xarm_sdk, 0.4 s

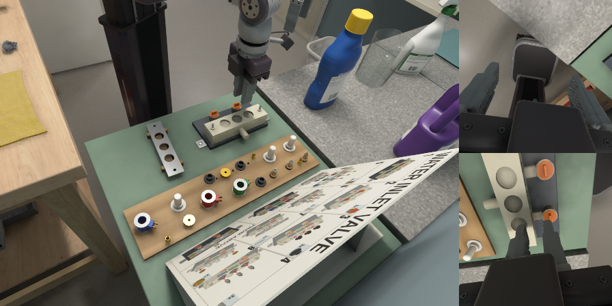R 396 -217 93, 0 0 -100, -89 45 0, 22. L 410 50 186, 0 0 -100, 0 -100 0, 94. Base. Camera 580 -714 536, -22 57 -79, 87 49 11
right.set_servo_cartesian([395.7, -217.3, 92.8, -179.9, 0.3, -116.6])
right.set_gripper_position(198)
left.set_servo_cartesian([410.0, 50.1, 186.0, -180.0, 0.1, 0.0])
left.set_gripper_position(850)
base.move(0.0, 0.0, 0.0)

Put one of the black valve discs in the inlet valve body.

right.set_servo_cartesian([442.2, -297.2, 89.9, -180.3, 0.0, -108.9])
left.set_servo_cartesian([411.0, 49.1, 185.6, -180.0, 0.1, 0.0])
